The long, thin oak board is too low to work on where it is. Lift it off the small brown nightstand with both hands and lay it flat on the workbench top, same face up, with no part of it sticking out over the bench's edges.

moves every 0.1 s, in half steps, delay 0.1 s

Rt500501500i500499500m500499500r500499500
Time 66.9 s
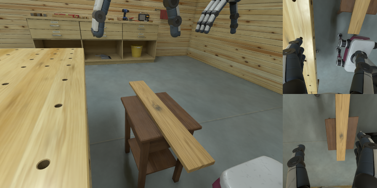C529 R572505394500600500406500466126t500425645i523574647m500574647r477574647e639409377 L499504320500600500594500534126t500576645i523426647m500426647r477426647e554388318

R502506498499500504500t500509500i500491500m500491500r500491500 L496504509
R506514493498500508500t500512500i500488500m500488500r500488500 L493512523
R508526490495502515500t500511500i500489500m500489500r500489500 L487522542
R511536486493502521500t500509499i500490499m500490499r500490499 L483528560
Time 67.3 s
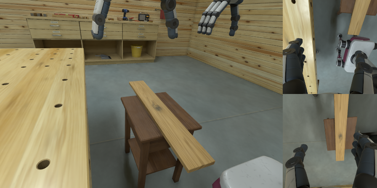C529 R572508393494600498406494467109t500435646i523562647m500562647r477562647e642409379 L497507325500600500594500534126t500576645i523426647m500426647r477426647e552390321

R514544483492502527500t500507499i500489499m500489499r500489499 L482532574
R517550477491502531500t500506500i500489500m500489500r500489500 L481536586
R517554477491504533500t500506500i500488500m500488500r500488500 L486540593
R517556477491504533500t500507500i500487500m500487500r500487500 L489540596
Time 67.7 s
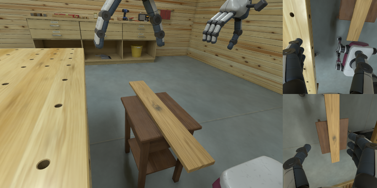C529 R575517389476597494408475469092t500441645i523552647m500552647r477552647e649411383 L494513339500600499594500534126t500576645i523426647m500426647r477426647e548396329

R517556477491504533500t500508500i500488500m500488500r500488500 L495538597e501552553
R516556475490502535500t500509500i500490500m500490500r500490500 L501536598e502550547
R515558477490502535500t500510499i500495500m500495500r500495500 L509536598e494540536
R515558477491504533500t500510500i500496500m500496500r500496500 L516532598e482532525
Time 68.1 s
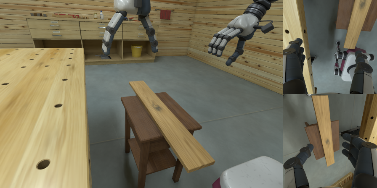C529 R578531383450586488418449474069t500450645i523538647m500538647r477538647e659420391 L494522363500600499594500534126t500576645i523426647m500426647r477426647e547409342

R513556476493504533500t500511500 L522528597e489530522
R513558476492504535500t500499500i500499500m500499500r500499500 L526528596e493532523
R511562480490502535500t500509499i500494499m500494499r500494499 L535528595
R509560479491502533500t500504500i500499500m500499500r500499500 L539524594e488532518
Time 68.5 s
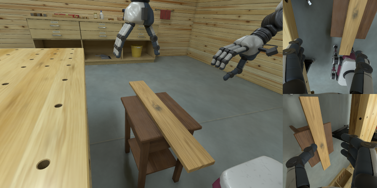C529 R580541379432572485431431479061t500457645i523536647m500536647r477536647e662430396 L499528381500600499594500534126t500576645i523426647m500426647r477426647e546414346

R509560477491504533500 L544526589e484532517
R507562479491504533500t500506499i500499500m500499500r500499500 L542530589e485542523
R506564481490504535500t500502500i500501500m500501500r500501500 L545538585e498556530
R506566481490504535500i500501500m500501500r500501500e538628496 L546546582e498564530
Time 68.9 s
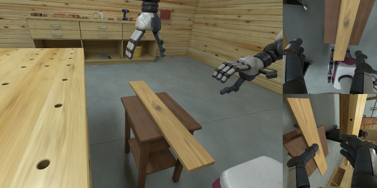C529 R581555374415550482452413487053t500463645i523534646m500534646r477534646e675463402 L509535402500600499594500534126t500576645i523426647m500426647r477426647e545426353

R502564480493504533500e517618487 L543554577e501572531
R500566480493502533500e498610483 L544562571e496580528
R498568481491502533500 L543568565e496586526
R496570481491504533500 L542574560e501596523
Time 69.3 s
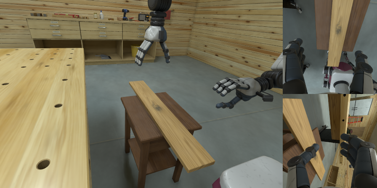C529 R581569370405526482475404493054t500463645i523535646m500535646r477535646e676487399 L519548418500600499594500534126t500576645i523426647m500426647r477426647e544443359

R491566484491504531500 L538574549e504596519
R489560485492504529500 L534570540
R488548489495502523500 L526558530
R490538492496502518500 L520546521
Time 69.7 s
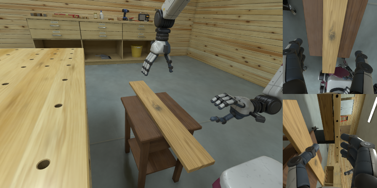C529 R579581366402505482495400499054t500463645i523535646m500535646r477535646e669507391 L526562427500600500594500534126t500576645i523426647m500426647r477426647e545462362

R493524496498502510500 L512528511
L505514505
R498502500 L502502502
hold
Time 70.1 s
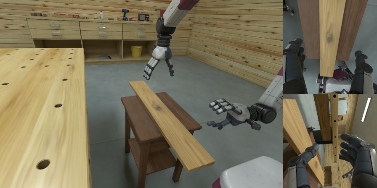C529 R578584366401500483500400500054t500463645i523535646m500535646r477535646e667512388 L528566428500600500594500534126t500576645i523426647m500426647r477426647e545468361

R500500500500500500500
R500506500 L500508500498500500500
R500520498498500500500e477512511 L500522498e500512510
R501534494e464524523 L499542496498500500500e499508522
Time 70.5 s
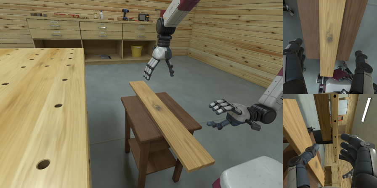C529 R578586365401500483500400501054t500463645i523535646m500535646r477535646e665513388 L528568428500600500594500534126t500576645i523426647m500426647r477426647e545469362

R501546496498500500500e463538531 L500556498498500500500e494508529
R502554498498500500500e465546527 L502558500498500500500e491514531
R500554498e468550526 L500554498e491516531
R500550500e474550525 L500550498498500500500e489514530
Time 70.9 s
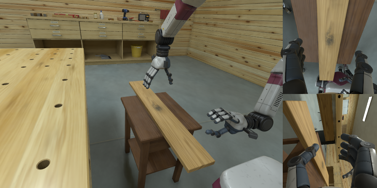C529 R579596364401500483499400502054t500463645i523535646m500535646r477535646e659520392 L528579427501600498594500534126t500576645i523426647m500426647r477426647e544472367

R500542500e482546529 L500544500e490510528
R500538498e483544531 L500540500e492508529
R498540500e483546531 L500538500e488510528
R500542502e482548529 L500540500e486510528
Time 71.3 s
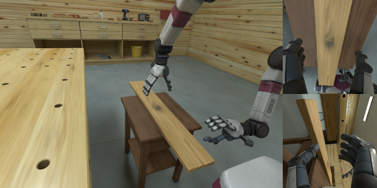C529 R579605364401500483499400502054t500463645i523535646m500535646r477535646e654530398 L528589427501600497594500534126t500576645i523426647m500426647r477426647e542475373

R500538502e482546529 L498536502e488510526
R500536502e482544529 L500532502502500500500e493510523
R497536503e480542526 L499528504e495510522
R497530505502502500500e478538528 L499522504502500500500e498508520
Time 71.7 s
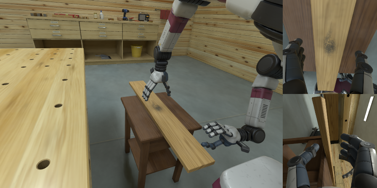C529 R578615365401500483499400502054t500463645i523535646m500535646r477535646e649542406 L528598427500600498594500534126t500576645i523426647m500426647r477426647e539478379

R496520507504500501500e478528528 L497512505502500500500e499500516
R498506508e480510518 L499498506502500500500
R499498504
L500496500
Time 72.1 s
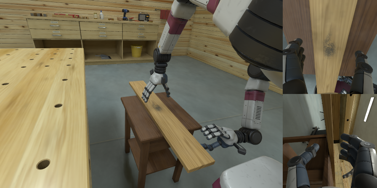C529 R578617366401500483500400500054t500463645i523535646m500535646r477535646e646546410 L528598428500600500594500534126t500576645i523426647m500426647r477426647e539477381

hold
R500504500
Rt500503500i500497500m500497500r500497500 L500502500
R492502498t500505500i500495500m500495500r500495500 L496506507
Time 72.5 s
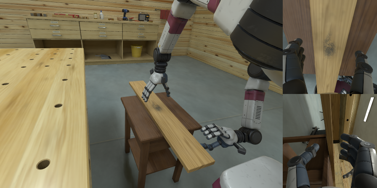C529 R578617366401500483500400500054t500463645i523535646m500535646r477535646e645545410 L528598428500600500594500534126t500576645i523426647m500426647r477426647e539477381

R481502494 L493516515
R471502492500502500500t500505500i500495500m500495500r500495500 L491528514
R465502490t500505500i500496500m500496500r500496500 L494538509
R457502491t500508498i500496499m500496499r500496499 L497554503502500500500
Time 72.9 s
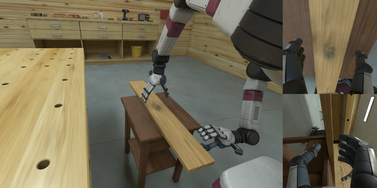C529 R572617365401500484500400500043t500468645i523529647m500529647r477529647e643546408 L526603431500600499594500534126t500576645i523426647m500426647r477426647e538483383

R447502491500500502500t500502500i500498500m500498500r500498500 L500564502
R455502492t500505500i500495500m500495500r500495500 L500554500
R473502494 L500534500t500497500i500504500m500504500r500504500
R486500497t500504500i500496500m500496500r500496500 L500518498t500495500i500505500m500505500r500505500
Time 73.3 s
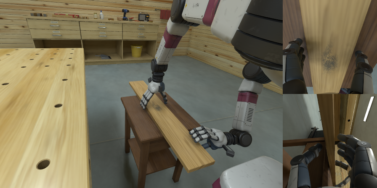C529 R564617363401499484501400500034t500473645i523525646m500525646r477525646e638547406 L526614431500600500594500534126t500575645i523427647m500427647r477427647e537493384

R491500496t500504500i500496500m500496500r500496500 L500512498t500495500i500505500m500505500r500505500
Rt500505500i500496500m500496500r500496500 Lt500496500i500504500m500504500r500504500
Ri500496500m500496500r500496500 Lt500496500i500505500m500505500r500505500
Rt500504500i500496500m500496500r500496500 L500502500t500501500
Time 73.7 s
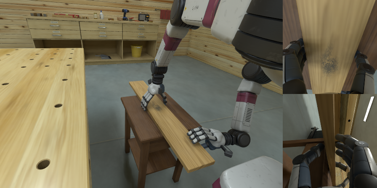C529 R562617363401499484501400500025t500478645i523521646m500521646r477521646e637548406 L526615431500600500594500534119t500570645i523433647m500433647r477433647e537494384

Rt500504500i500496500m500496500r500496500 Li500504500m500504500r500504500
Rt500504500i500496500m500496500r500496500 Lt500488503i500505501m500505501r500505501
Rt500504500i500499500m500499500r500501500 Lt500470505i500512503m500512503r500512503
Rt500504500i500501500m500501500r500501500 Lt500455502i500520503m500520503r500520503
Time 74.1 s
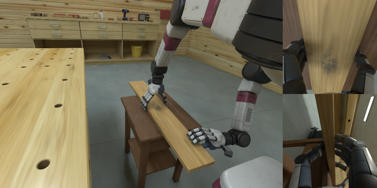C529 R562617363401499484501400500019t500481645i523518647m500518647r477518647e637548406 L526615431500600500594500534117t500570645i523435647m500435647r477435647e537494384

Rt500504500 Lt500458502i500521503m500521503r500521503
Rt500510496i500493498m500493498r500493498 Lt500459501i500523503m500523503r500523503
Rt500521489i500486495m500486495r500486495 Li500524503m500524503r500524503
Rt500531481i500480492m500480492r500480492
R500500500e532508503
Ri500481493m500481493e567520502
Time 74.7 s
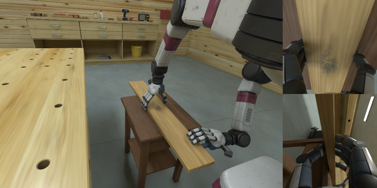C529 R562617363401499484501400500014t500485644i523517646m500517646r477517646e639548406 L526615431500600500594500534114t500567646i523435647m500435647r477435647e538494384

Re584528498
Re584528491
Re580530482
Re577530476
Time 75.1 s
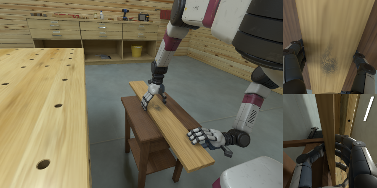C529 R562617363401499484501400500013t500485644i523517646m500517646r477517646e656554404 L526615431500600500594500534114t500567646i523435647m500435647r477435647e538494384

Re572530471
Re564528469 L500500500
R502492500e545516479 L500492500
R500480500e528498496 L498480500
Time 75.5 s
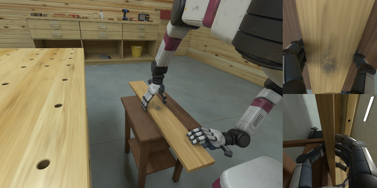C529 R562617363401499484501400500013t500485644i523517646m500517646r477517646e668560398 L526615431500600500594500534114t500567646i523435647m500435647r477435647e538494384

R496460499e521486509 L494460499
R493444496e519480514 L489438496
R481426492500498500500e519476516 L480410489500500500500
R472412488 L467398485
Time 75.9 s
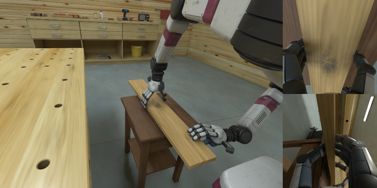C529 R561610362401499484501400501013t500485644i523516646m500516646r477516646e672558400 L525609430500600500594500534114t500567646i523435647m500435647r477435647e537488383

R463406484502496500500 L456398478500498500500
R460410479 L449406473
R454416478500496500500 L443410471500496500500
R450418477500494500500e486506499 L439412470500496502500
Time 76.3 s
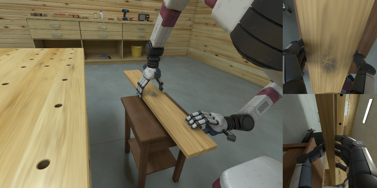C529 R554591359402500481500400500013t500485644i523516646m500516646r477516646e674554403 L516589427501600501593499536114t500567646i523435647m500435647r477435647e532469378

R448420476500494500500e476506499 L435416470498496502500
R448424476500494502500 L433420467498494502500
R446424476500494502500 L430420466500494500500
R444428476500494500500 L428422464500494500500
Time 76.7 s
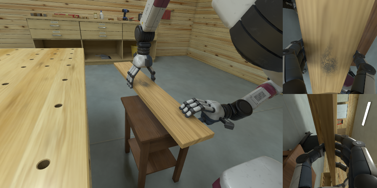C529 R543575354403500477500400500013t500485644i523516646m500516646r477516646e668554403 L503573420500600500592499540114t500567646i523435647m500435647r477435647e526456371

R442432475500492500500 L426426464498494502500
R444434476500492500500 L426430464498492502500
R443438478500490500500 L423434461500492502500e507478487
R443444479500490500500 L419438460500490500500e528490504
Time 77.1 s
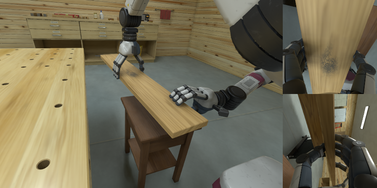C529 R531560349404499472501400500013t500485644i523516646m500516646r477516646e651546410 L487558413501600500589499545114t500567646i523435647m500435647r477435647e518447362

R444454484500488500500 L418444462500488502500e509498504
R444462486500486500500 L413454459500486502500e481500494
R442474485500484500500 L408468453500484502500e460504487
R443486488500482500500 L408480453500482502500e446510484
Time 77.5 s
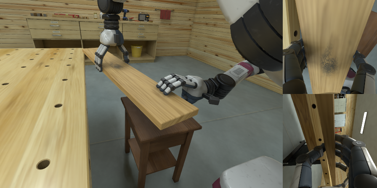C529 R517549345408499461501400500013t500485644i523516646m500516646r477516646e635538411 L466547403501600501584499554114t500567646i523435647m500435647r477435647e517446360

R441496489500482500500 L406488453500482502500e443512479
R435500486500484500500 L406490453500484502500
R432502483500486500500 L406494453500486502500
R429506480500488500500 L408500453500488502500
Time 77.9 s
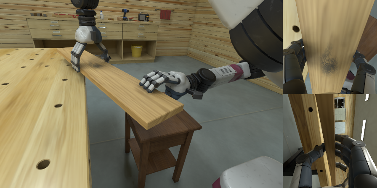C529 R504548342414499450501400500013t500485644i523516646m500516646r477517646e626547401 L446546393501600501576499564114t500567646i523435647m500435647r477435647e503450356

R437518480500492500500 L417510458498490502500
R447528482500494500500 L434520465500494502500
R464532488500496500500 L456524476500496502500
R477534493 L472526486500498502500
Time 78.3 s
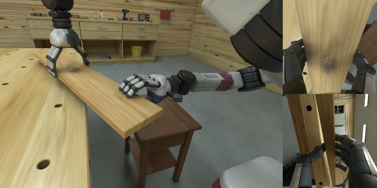C529 R492552338417499444501400500013t500485644i523516646m500516646r477516646e618553390 L431550386501600500572499569114t500567646i523435647m500435647r477435647e494456353

R490530498500500500500 L487522493
R496526499 L495518497
R500518500 L498512498
R500510500 L500506498
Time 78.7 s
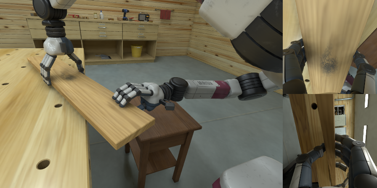C529 R488559337418499443501400501013t500485644i523516646m500516646r477516646e615558382 L427557384501600500571499570114t500567646i523435647m500435647r477435647e490462353

R502504498 L500502498
hold
hold
Rt500526486i500484494m500484494r500485495
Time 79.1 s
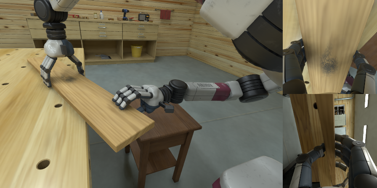C529 R488560337417499444501400501014t500485644i523516646m500516646r477517646e615559381 L427558384500600500571500571114t500567646i523435647m500435647r477435647e490462354

R502502500t500511495i500493498m500493498r500494498 L498500500
Rt500499500i500501500m500501500r500501500
Rt500498500i500502500m500502500r500502500
Rt500497500i500503500m500503500r500503500
R502500502t500500499i500499500m500499500r500499500 L498498500
R503500503t500497500i500502500m500502500r500502500 L495498497500504498500
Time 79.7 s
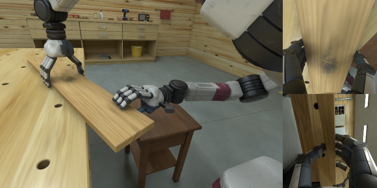C529 R489560337417499444501400501020t500482644i523520647m500520647r477520647e616559382 L427558384500600500571500571114t500567646i523435647m500435647r477435647e490462354

R507500506t500487501i500511500m500511500r500511500 L491498494500508498500
R512500509t500478501i500520499m500520499r500520500 L486500491502512500500
R518498512t500472501i500527499m500527499r500527500 L482500490502518500500
R525500518t500469501i500528500m500528500r500529500 L476498487502524498500
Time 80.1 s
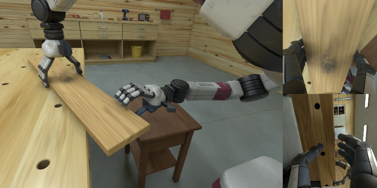C529 R491560339417499444501400500052t500466645i523536647m500536647r477536647e618559384 L424558382500600500575501567114t500567646i523435647m500435647r477436647e488463352

R528500520t500469500i500528500m500526500r500526500 L473498484500530498500
R530500521t500468499i500523500m500527500r500529499 L469500483502532500500t500461501
R532500521t500475499i500519500m500517501 L471500483502534498500
R532500523i500513499m500511500 L471500483502536498500
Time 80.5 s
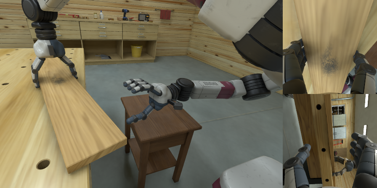C529 R497560343417499444500400500112t500435646i523564647m500565647r477567647e623560387 L419558379500600500582501557114t500567645i523435647m500435647r477436647e485465350

R530500523m500505499 L471498483502536498500
R527500518 L474498486502532498500
R522500513i500501500 L480498488502530498500
R516498510 L486498491502524498500
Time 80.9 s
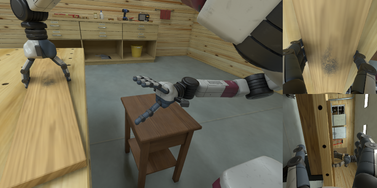C529 R504560347417499444501400500126t500424645i523574646m500573647r477574646e631560391 L413558376500600499591501541114t500567645i523435647m500436647r477437647e480468346

R510500508m500501500 L491498496502520498500
L494498499
R502500500
Li500526502r500521502
